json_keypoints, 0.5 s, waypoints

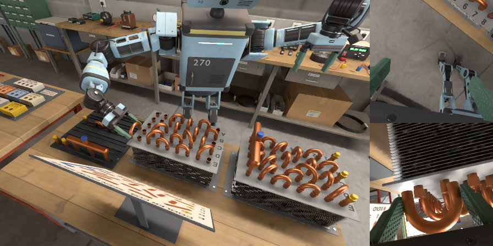R 483 -384 164, 30 77 -57, -93 37 0, 78. L 409 331 440, 0 0 -100, 0 -100 0, 110. Base. Camera 1027 -199 705, -74 6 -67, 4 100 5
{"right": {"points": [446.8, -475.8, 232.3, 528.5, -401.9, 164.1, 437.6, -365.8, 164.5]}, "left": {"points": [409.8, 330.9, 559.9, 409.6, 266.3, 439.7, 409.4, 396.3, 440.0]}, "base": [0.0, 0.0, 0.000]}

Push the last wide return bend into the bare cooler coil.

{"right": {"points": [452.9, -475.5, 222.5, 527.0, -394.9, 156.7, 443.5, -367.0, 155.7]}, "left": {"points": [409.6, 331.2, 559.9, 409.3, 266.5, 439.8, 409.2, 396.5, 440.1]}, "base": [-0.1, -0.1, 0.000]}
